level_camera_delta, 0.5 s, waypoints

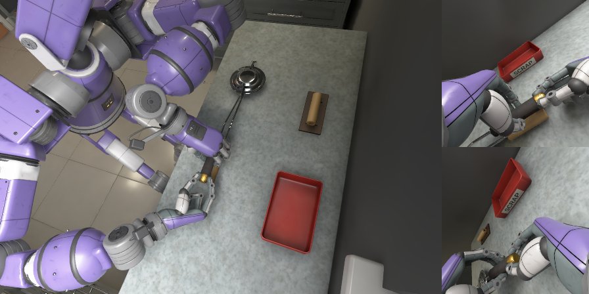R -135 567 196, 32 0 95, 74 62 -25, 13, tips 16 32 124, 24 60 125, 6 61 125, -10 42 56. L -114 561 247, 0 100 0, -94 0 33, 19, tips 15 -28 124, 21 -62 125, 4 -62 125, -13 -62 121. Base. Camera 633, -14 89 44, 99 16 0

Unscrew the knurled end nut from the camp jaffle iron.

R500502499481501445487t500522492i498490496m500489495r500501499 L501501500500502500486t501486497i500507498m500505498r500501499 B500500500
